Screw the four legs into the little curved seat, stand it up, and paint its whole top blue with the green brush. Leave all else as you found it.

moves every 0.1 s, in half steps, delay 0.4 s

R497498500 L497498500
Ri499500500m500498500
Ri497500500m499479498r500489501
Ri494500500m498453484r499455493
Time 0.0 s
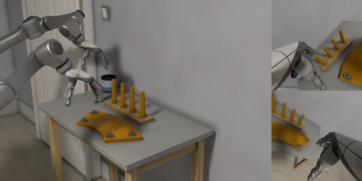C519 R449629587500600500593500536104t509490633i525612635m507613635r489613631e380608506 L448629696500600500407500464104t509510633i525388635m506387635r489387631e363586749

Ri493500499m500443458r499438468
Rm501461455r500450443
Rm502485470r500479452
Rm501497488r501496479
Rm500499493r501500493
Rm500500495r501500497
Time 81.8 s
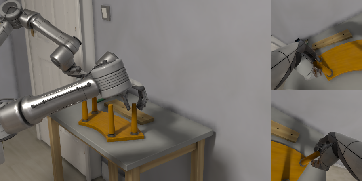C519 R496650620500600499583501555030t515528634i525575636m506573635r489574632e481589515 L439650657501600499465500406028t515471634i524427635m506427635r489427632e367559674

R500496503503404502500t501504500i500499500m500496500r500494500e517544518 L500498500500404500500t501496500i500503500m500505500r500506500
R499496502502416501500t501504500m500496500r500494499 L499500502500416500500t501496500i500503500m500505500r500506500
R497496500502448501500t501504500i500501500m500495500r500494499 L499500502500450500500t501496500i500503500m500505500r500506500
R494496501502480501500m500495500r500494500 Li500504501m500499500r500506500
Rt500503500m500501500 Lt500497500i500504500
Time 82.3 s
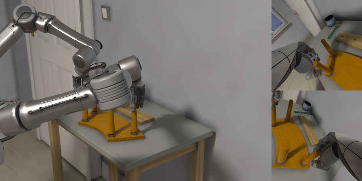C519 R497650619500600499516501599027t515529634i525572636m506572635r489572632e481591508 L440650657500600500546500411027t515470634i525428635m506428635r489428632e381562666

Rt500503501r500497500 Lt501497501i500499500
Rt500503501 Lt501497501
Rt501504500 Lt500498500i500502500m500501500r500499500
Rt500505498i499495499m500497499r500502500 Lt500495498i499506499m500502499
R497498500500512500500t501510496i499492498m500495499 L497498500500512500500t501491497i499508498m500504499
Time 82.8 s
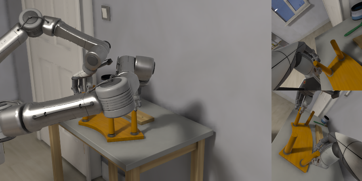C519 R497650620500600500476500597018t516535634i525572636m506567636r489563632e483598511 L440650657500600500576500435017t516465634i525432636m506431636r489438632e385566665

R497498500498548499500t501509497 L496498499500546500500t501489496i499509498
R496498499498580499500t501511496 L494498498500580500500t501487495i499510497m500504499
R491496498500596500500t501513496i499493498 L491498498500596500500t501486495e460470513
R491498498500600500500t501516494i499491497m500496498 L493498500500598500500t501483494i498511496m500505498e451470521
R492498501501604498500t501518494i499490497m500495498 L493498500500602500500t501481493i498512496
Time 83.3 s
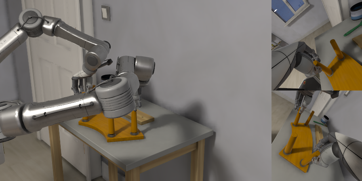C519 R497650620499600500479500598014t517538634i525569635m506567635r489563631e483597511 L440650657500600500574500433014t517462634i525432636m506431635r489437632e385566665

R494498505500606497500t502519493i498489497m500494498 L493498500500606500500t501481493
R494498505500610497500t502519493 L493498502500608500500t501481493i498513496m500506498r500501500e422496559
R496498505498610499500t502519493 L493498502498608499500t501481493
R496498505498610499500t501519493 L493498502498608499500t501481493
R496498505498610499500t501519493e487482613 L495498504498608499500t501481493e408536578
